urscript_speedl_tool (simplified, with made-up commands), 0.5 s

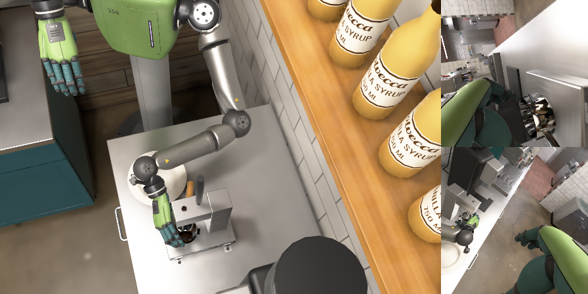R -282 896 606, 0 100 0, 26 0 -96, 96, tips 15 -12 123, 21 106 124, 4 106 125, -13 107 122, -28 104 102. L -28 1356 352, 76 61 -21, 28 -2 96, 93, tips 15 8 124, 21 -97 127, 4 -101 125, -13 -102 122, -28 -101 104. Camera 1443, 6 91 42, 100 -7 0

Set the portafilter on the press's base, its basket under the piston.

right: speedl(in_tool([0.000, 0.000, 0.000, 0.00, 0.00, 0.00]), a=5)
right: rq_move(0)
right: set_thumb([0.000, 0.000, 0.000])
right: set_index([0.000, 0.000, 0.000])
right: set_middle([0.000, 0.000, 0.000])
right: set_ring([0.000, 0.000, 0.000])
right: set_little([0.000, 0.000, 0.000])
left: speedl(in_tool([0.002, 0.006, 0.003, 0.56, 0.01, 0.43]), a=5)
left: rq_move(9)
left: set_thumb([0.000, 0.000, 0.000])
left: set_index([0.000, 0.000, 0.000])
left: set_middle([0.000, 0.000, 0.000])
left: set_ring([0.000, 0.000, 0.000])
left: set_little([0.000, 0.000, 0.000])
